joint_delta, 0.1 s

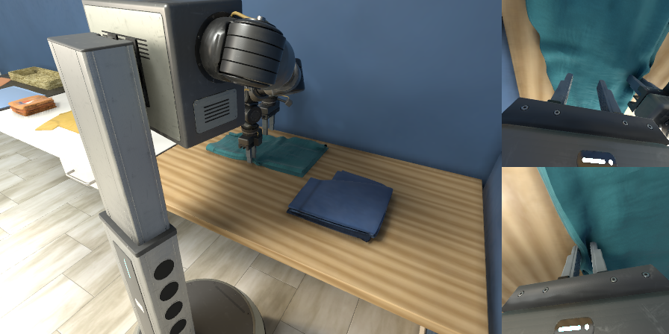R joints 69 -21 -115 55 -64 -10 -113, 444 110 816, 5 1 -100, 98 21 5, 20. L joints 88 7 -127 70 -54 10 -101, 582 139 891, 0 0 -100, -98 -21 0, 46. Torso joints 854. Base. Camera -346 -659 1460, 61 59 -53, 69 -72 -1

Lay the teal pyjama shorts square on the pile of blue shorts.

R498499497491503504494497 L500500500498500501499500 B500500500
